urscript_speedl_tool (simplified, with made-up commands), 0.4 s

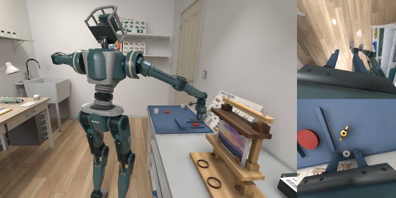R 444 498 1154, 0 100 0, -11 0 99, 45. L -513 217 1449, 0 100 -1, 95 0 -32, 46. Base. Camera 514, 1 28 96, 100 -3 0

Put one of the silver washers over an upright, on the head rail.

right: speedl(in_tool([0.000, 0.000, -0.001, 0.00, 0.00, 0.00]), a=5)
right: rq_move(254)
left: speedl(in_tool([0.000, 0.000, 0.000, 0.00, 0.00, 0.00]), a=5)
left: rq_move(149)
set_base([0.000, 0.000, 0.000])
